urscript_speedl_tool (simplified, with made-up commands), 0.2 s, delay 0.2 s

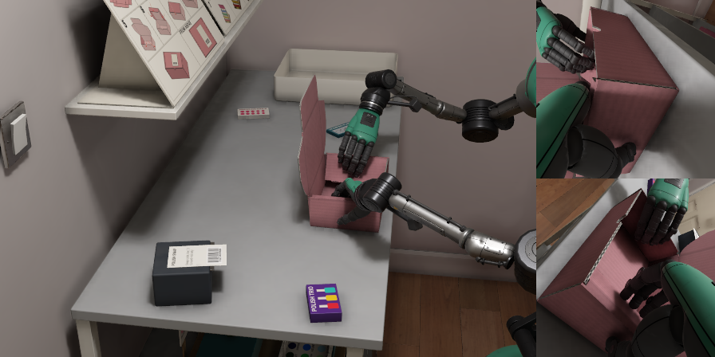R 204 853 1730, -30 95 0, -19 -6 -98, 44, tips 15 21 124, 21 81 125, 4 78 125, -12 72 121, -28 72 109. L 153 880 1518, -53 80 29, -30 14 -94, 3, tips 13 -40 122, 21 -58 124, 5 -59 124, -12 -60 121, -28 -62 110. Base. Camera 1706, -1 45 89, 100 2 0

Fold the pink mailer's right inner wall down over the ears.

right: speedl(in_tool([0.006, -0.016, 0.043, -0.20, -0.62, -0.09]), a=5)
right: rq_move(170)
right: set_thumb([0.000, 0.036, -0.004])
right: set_index([-0.001, -0.031, -0.003])
right: set_middle([0.000, -0.016, -0.005])
right: set_ring([0.000, -0.009, 0.001])
right: set_little([0.000, -0.009, 0.001])
left: speedl(in_tool([0.000, 0.000, 0.000, 0.00, 0.00, 0.00]), a=5)
left: rq_move(254)
left: set_thumb([0.000, 0.000, 0.000])
left: set_index([0.000, 0.000, 0.000])
left: set_middle([0.000, 0.000, 0.000])
left: set_ring([0.000, 0.000, 0.000])
left: set_little([0.000, 0.000, 0.000])
set_base([0.000, 0.000, 0.00])
